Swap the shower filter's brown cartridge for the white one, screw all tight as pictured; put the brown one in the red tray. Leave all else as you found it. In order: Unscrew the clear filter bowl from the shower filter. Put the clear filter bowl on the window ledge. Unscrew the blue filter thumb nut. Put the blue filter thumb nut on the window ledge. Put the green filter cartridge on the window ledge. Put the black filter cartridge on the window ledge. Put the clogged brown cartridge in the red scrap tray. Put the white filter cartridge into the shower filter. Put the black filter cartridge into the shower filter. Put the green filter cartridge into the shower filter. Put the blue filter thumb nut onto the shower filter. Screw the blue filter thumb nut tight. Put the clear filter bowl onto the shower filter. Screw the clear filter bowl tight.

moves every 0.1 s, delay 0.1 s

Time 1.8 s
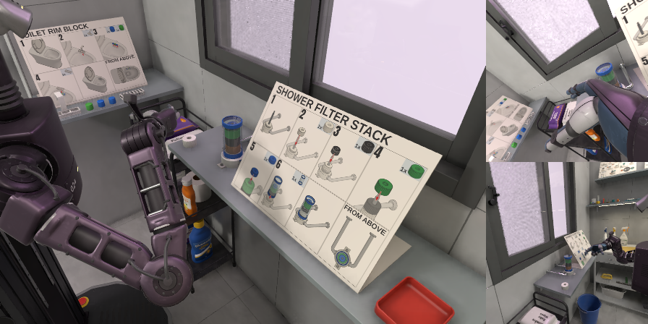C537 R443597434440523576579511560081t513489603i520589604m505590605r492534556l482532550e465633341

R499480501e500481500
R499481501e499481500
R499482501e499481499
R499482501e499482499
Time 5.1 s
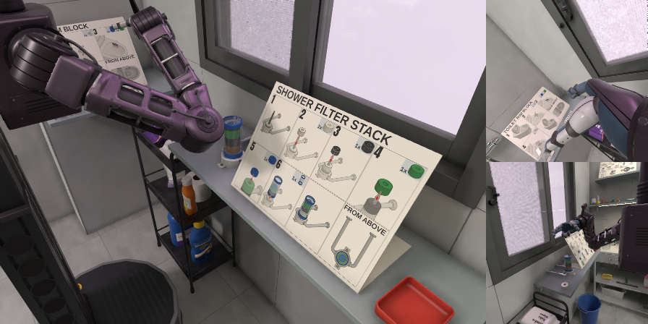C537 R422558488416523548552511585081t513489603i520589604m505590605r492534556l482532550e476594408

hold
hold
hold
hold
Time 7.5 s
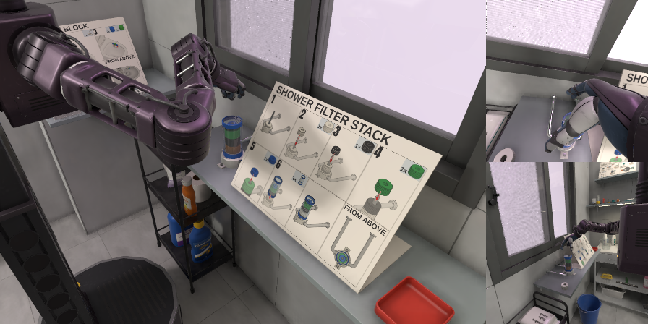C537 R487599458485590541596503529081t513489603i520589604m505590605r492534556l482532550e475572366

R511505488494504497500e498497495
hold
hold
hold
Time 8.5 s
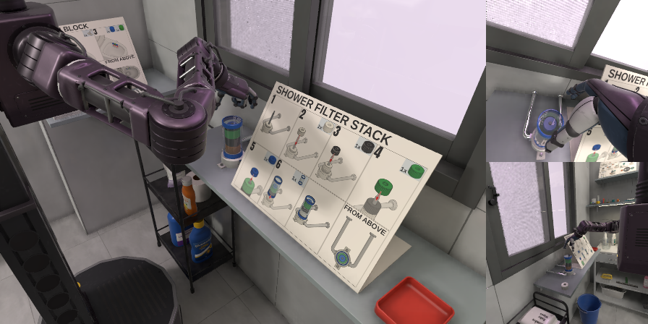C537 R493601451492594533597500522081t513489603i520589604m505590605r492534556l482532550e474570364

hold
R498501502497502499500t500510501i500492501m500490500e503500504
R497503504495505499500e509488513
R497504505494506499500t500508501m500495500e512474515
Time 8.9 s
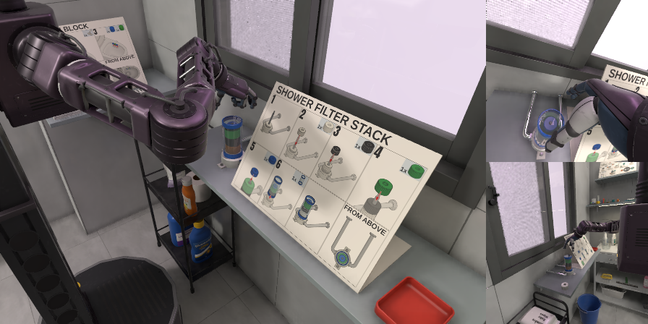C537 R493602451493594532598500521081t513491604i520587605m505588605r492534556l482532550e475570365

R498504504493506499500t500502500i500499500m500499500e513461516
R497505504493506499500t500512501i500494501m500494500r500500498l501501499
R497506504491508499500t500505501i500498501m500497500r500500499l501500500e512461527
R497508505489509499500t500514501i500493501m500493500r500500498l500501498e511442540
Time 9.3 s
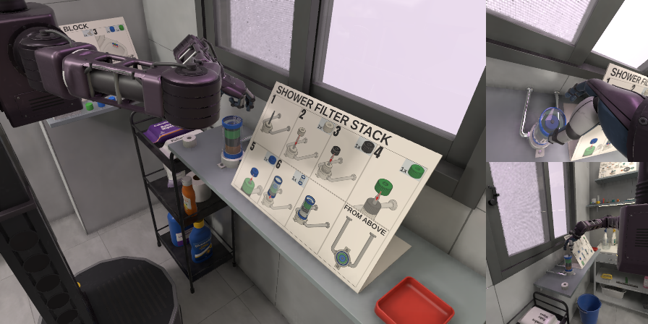C537 R492604453497597524599500512067t513501605i520580606m505580605r492534555l482533550e480558372

R498509504487511499500t500494499i500501499m500502500r500500501l500500501e507439550
R498512504486512500500m500502500e503456553
R498514503488510500500l500500501e501474546
R499515502492506500500e500486534
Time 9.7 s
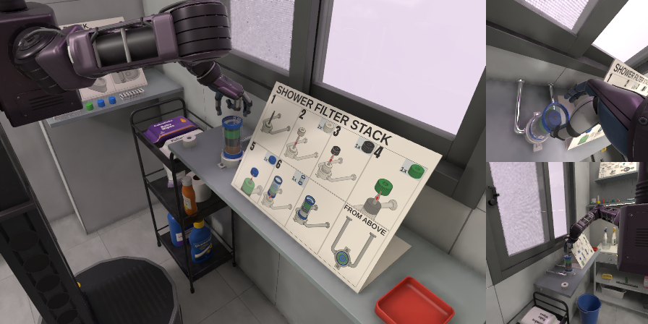C537 R492608454500600508600501497061t513504605i520577606m505578605r492534555l482533550e483537391

R499515501496503500500i500501500e499492524
R498514501e500498515
R498510501e501503507
R498505500e500502504
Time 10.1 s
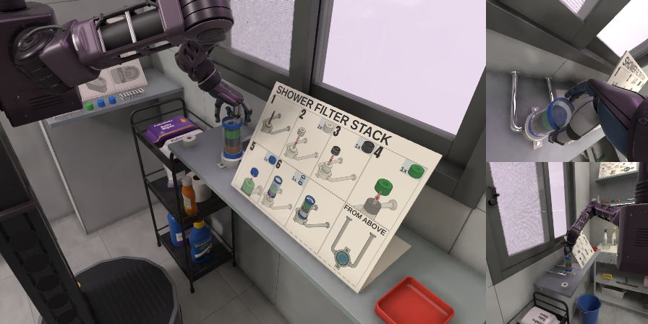C537 R492615455500600500600500491067t513500604i520579605m505579605r492534556l482533550e483533403

R499501500e500500501
hold
hold
Rt500506500i500495500m500495500
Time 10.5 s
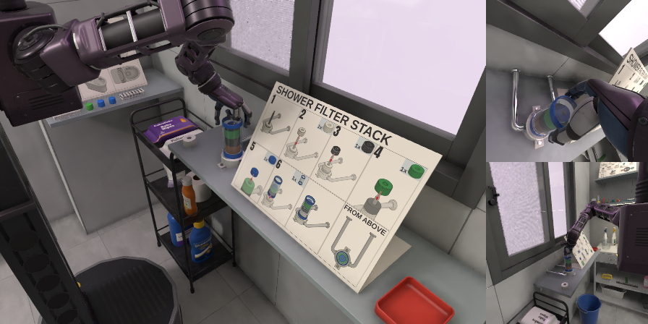C537 R492616455500600500600500491067t513500604i520579605m505579605r492534556l482533550e483533404

R499499500
Ri500495500m500495500
R499499500500499500500t500505500i500495500m500495500
R499499500t500505500i500495500m500495500
Rt500505500i500495500m500500499
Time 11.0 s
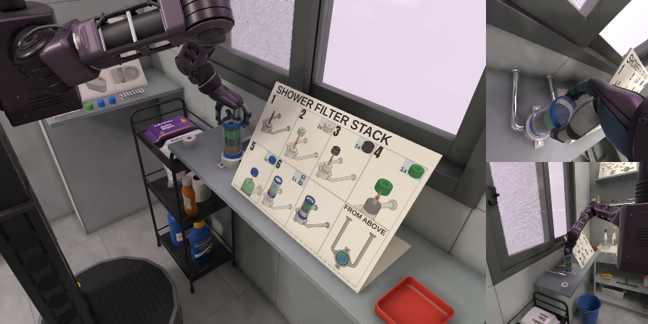C537 R492616455500600500600500492056t513505604i520574605m505574605r492534556l482533550e483533403

R499499500500499500500t500507500i500497500m500497499
Rt501520498i499491500m500491498r500500498l500500498
Rt502532494i499485499m500484497l501500498
R499499500500497499500t502534492i499483498m500484497r500500497
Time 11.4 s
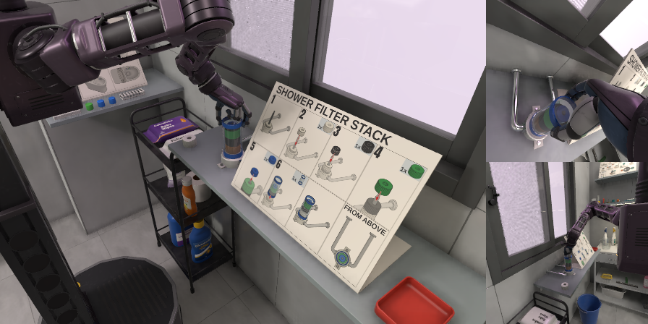C537 R492616454499600500600501493053t513507604i520572605m505572605r492534555l482533550e483533403

R499499500500485499500t502535492i499482498m500483497l501500498
R498499500500471500500r500500498e499506469
R498499501500458500500r500500498l500500498e499521448
R498499502500450500500t497535491r500500498l500500498e495534437
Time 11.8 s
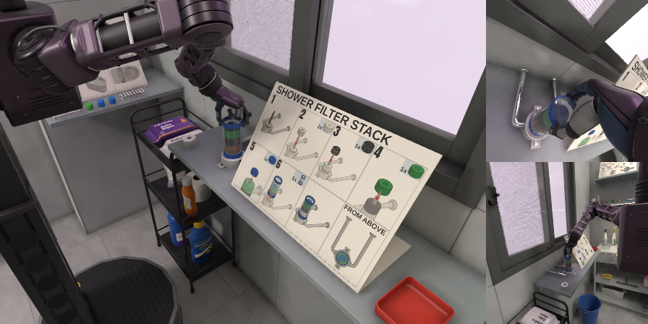C537 R492616454500600500599500513050t517508605i519571605m504570605r492534552l483533547e483534397

R498499501501446500500e489536439
R498499501500447500500t498534491r500500498l500500498e488526454
R499499500501453499500
R499499500501461499500
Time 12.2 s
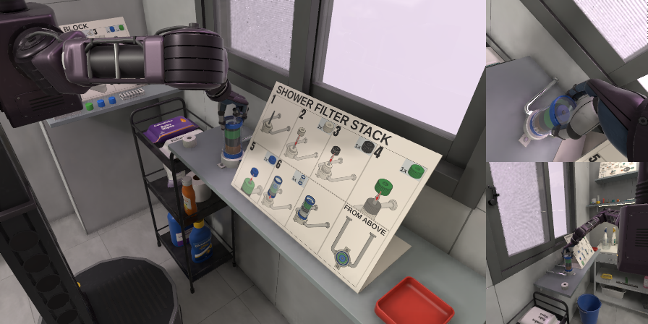C537 R492616454499600499564502577050t512509605i520571605m505572605r492533550l482533545e480546374

R499499500501466500500t503534492r500501498l500501499
R500499501500466500500e500499501
R500499501500466499500e501512499
R500499501501466499500e502520499
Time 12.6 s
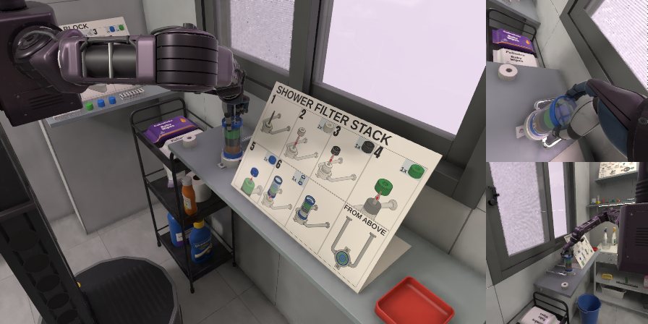C537 R492616454499600499516501599050t511508605i521571606m505571606r492534548l482534544e479545372

R500499501501461500500e505523506
R499499501500453500500t503534491r500501499l500501499
R498499501500452500500
R498499501501457501500
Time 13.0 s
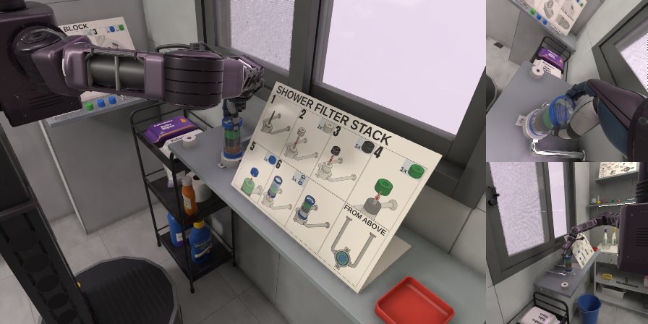C537 R492616454501600499461501592050t513508605i521571606m505571606r492535548l482534543e481553375

R498499501501470501500
R498499501500486500500
hold
hold
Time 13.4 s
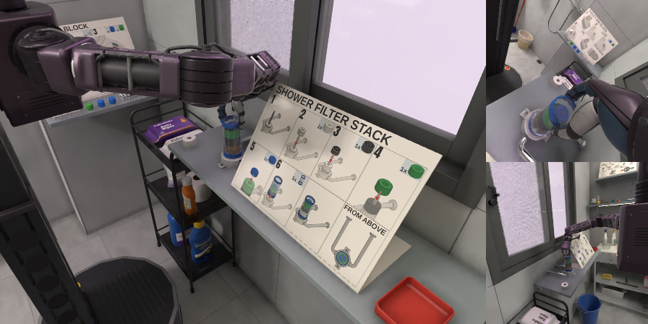C537 R492616454500600501426499568050t514508604i521571606m505571606r492535547l482535543e484555383

Rt500525496i498487499m500488498r500501500
Rt500507500i499496500m500496500r500501500
R498499501t500499500i500501500m500501500r500499500
R498499501500503500500t500497500i500504500m500503500r500499500
R498499501500514500500t500495500i500506500m500506500
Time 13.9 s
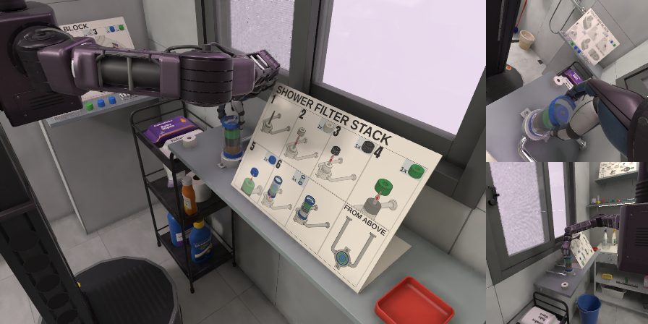C537 R492616454500600500426500567053t514506605i520571606m505571606r492536547l482535543e484555383

R499500500500527500500t499491499i500510499m500510499r500500502l500499501
R499500499500539500500i500504500m500505500r500499505l500498504
R498499499500547500500t499497500r500499504l500499503
R498499500500546500500t499501500m500499500l501499505e490485479
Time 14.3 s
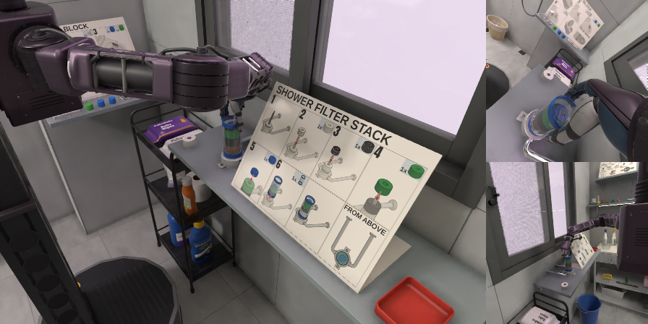C537 R492616455501600500454501589069t514498604i521580605m505580605r492535549l482534544e481555376

R498499501500541501500t499503501i499499500r499501503
R498499501500539501500r499500503l501499503
R498500501500539500500
R499500501501540500500t500501500r500500502l500500501
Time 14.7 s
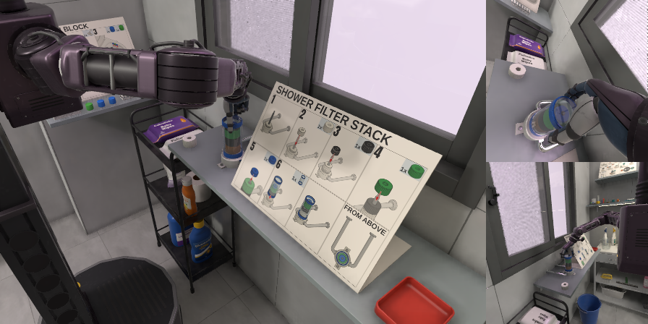C537 R492616454500600499514501599067t513499605i520578606m505579605r492534553l482533549e479550370

R500499501501543499500l500500501
R500499501500548499500r500500501
R500499502500551500500
R500500502500552500500e514499540
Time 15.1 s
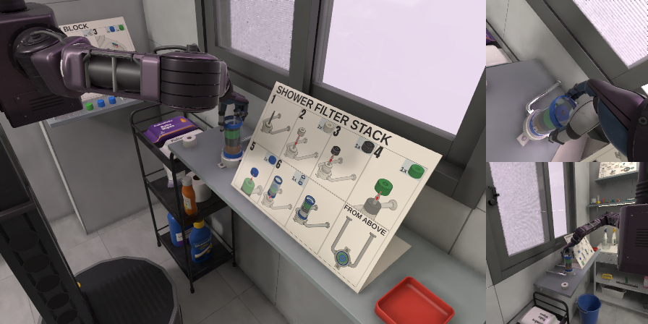C537 R491616454500600500569501572066t513500605i520578605m505579605r492534555l482533550e480552372

R498501502500551500500e514475553
R498500502499550500500e508450568
R500499500498550499500e498443573
R501498499498552499500e490454568
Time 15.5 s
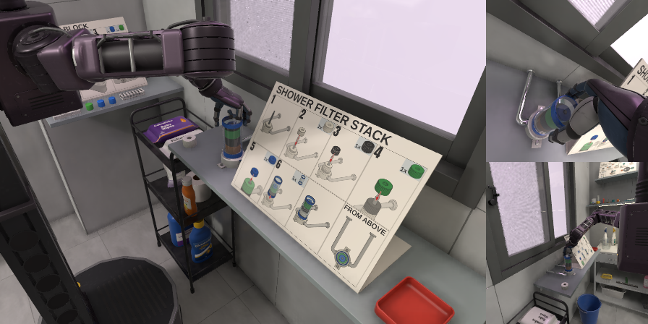C537 R491616455498600501600502507066t513500605i520578605m505579605r491534555l482533550e485543394

R501497499499553499500e487468558
R500498499499553500500e487480549
R500499500499548500500e488489539
R499499501499540500500e491495528
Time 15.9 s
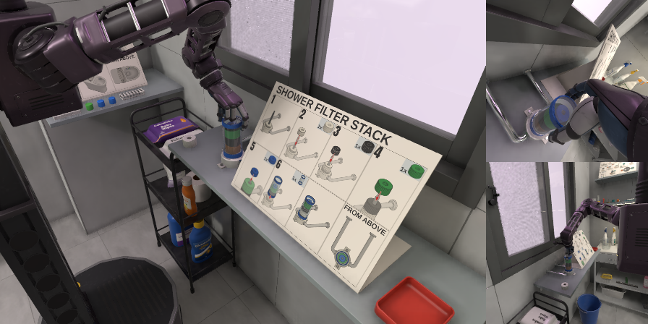C537 R492616454500600501578501438066t513500605i520578605m505579605r491534555l482533550e480529418

R498498501499527500500
Re498500507
hold
R499499500500500500500
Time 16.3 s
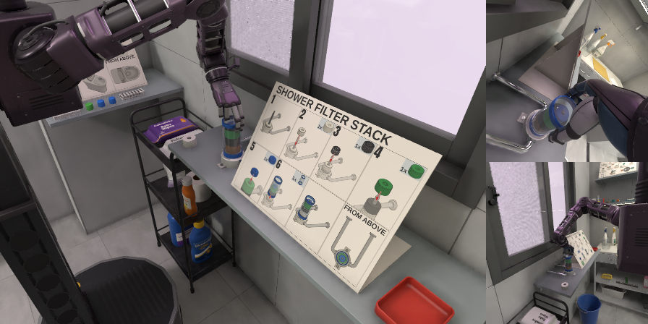C537 R492616454500600500547500412066t513500605i520578605m505579605r491534555l482533550e478528426

Rm500499500
Rt500504500i500496500m500495500
Re497496503
R498500500500499500500t500504500i500496500m500495500
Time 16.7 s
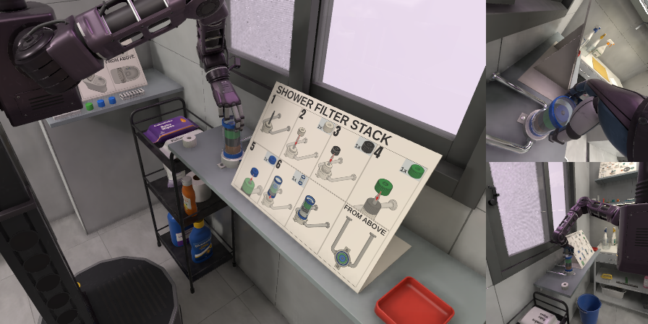C537 R492616454500600500547500412062t513502605i520576605m505576605r491534555l482533550e478528426

Rt500504500i500496500m500495500e497495504
Rt500504500i500496500m500495500
Rt500504500i500496500m500499500
R499499501500499500500t500501500i500501500m500501500
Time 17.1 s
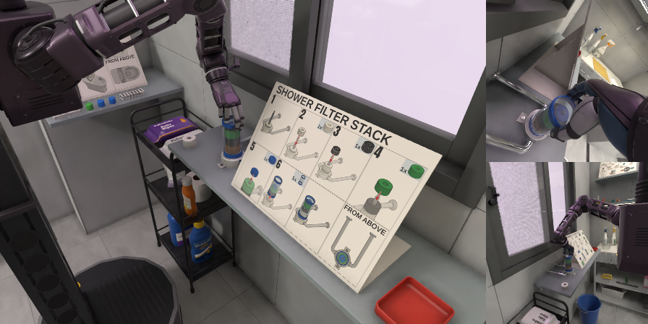C537 R492616454500600500548500412054t513506605i520573605m505572605r491534555l482533550e477526427

R499499501t500506500i500498500m500497499l500500499
R499499501500491500500t501513499i500494500m500492499r500500498l500500498
R499499500500478500500t501518498i500490499m500489498l501500498
R499499500500465500500r500500498l501500498e502495484
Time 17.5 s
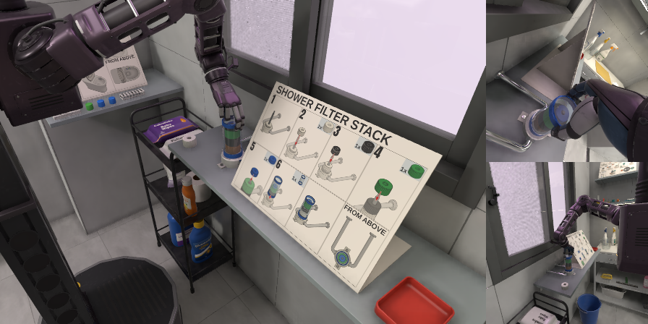C537 R492616454500600500556500417052t513508605i520573605m505572605r491534554l482533549e477526427

R499499500500455500500t501518498i499489499m500489498r500500498l501501498e506498474
R499499501500450500500t501519498i499490500r500500498e509501464
R499499501500449500500r500500498l500500498e510507456
R498499501501449500500r500500498l500500498e512519443
